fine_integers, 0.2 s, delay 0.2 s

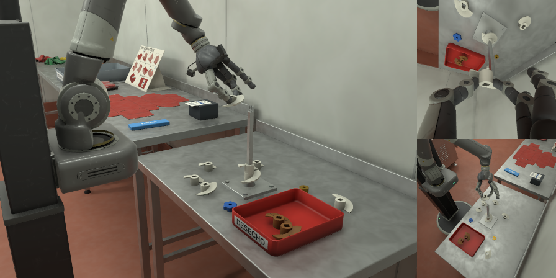R 540 73 329, 30 -49 -82, 89 46 6, 26, tips 0 -27 175, 30 94 176, 0 22 178, -30 95 176. Camera -142 -956 610, 47 82 -33, 86 -50 -1
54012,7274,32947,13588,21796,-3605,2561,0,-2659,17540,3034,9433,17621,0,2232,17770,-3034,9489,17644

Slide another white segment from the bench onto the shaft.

58279,3801,34629,13680,21739,-3769,1068,0,-1129,17073,3034,9424,17629,0,-70,16875,-3034,9450,17661
